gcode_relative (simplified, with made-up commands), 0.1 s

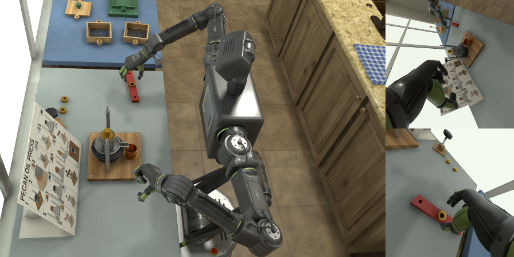R 367 -418 68, 2 -1 -100, 98 22 2, 52, tips 15 13 125, 23 80 125, 7 80 126, -10 40 66, -21 39 59. L 372 315 292, 63 -1 -78, 0 100 -1, 33, tips 15 -14 109, 16 -81 110, 6 -43 74, -10 -40 66, -21 -39 60. Base. Camera 441 1003 1447, -18 -62 -77, -98 11 15

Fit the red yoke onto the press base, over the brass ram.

T1 G91 G1 X0.1 Y-0.2 Z-7.8 A0.4 B0.4 C-1.0 S52.5
T2 G91 G1 X0.0 Y0.0 Z0.0 A0.0 B0.0 C0.0 S33.4
